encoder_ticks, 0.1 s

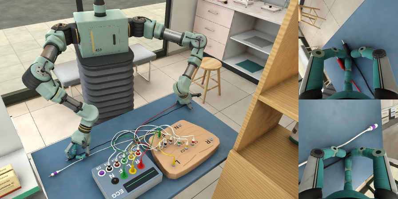R joints 87 26 -132 95 -148 87 3, 525 -286 7, 26 -48 -84, -57 -78 27, 15, tips 0 -15 132, 13 8 132, -13 8 132. L joints 83 55 -127 104 -138 100 30, 337 451 7, -30 45 -84, 95 13 -27, 14, tips 0 16 132, 13 -7 132, -13 -8 132. Torso joints 414. Base. Camera 1313 -240 929, -73 32 -61, 37 93 4
3036,2345,542,3133,364,3040,2082,15,0,-15,132,13,8,132,-13,8,132,2992,2673,604,3230,478,3184,2385,14,0,16,132,13,-7,132,-13,-8,132,414,0,0,2048

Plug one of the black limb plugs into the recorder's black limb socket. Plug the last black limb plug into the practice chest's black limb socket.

3028,2341,543,3122,364,3035,2080,16,0,-17,133,14,9,133,-14,8,133,2983,2670,607,3222,478,3177,2386,16,0,17,133,14,-8,133,-13,-8,133,414,0,0,2048
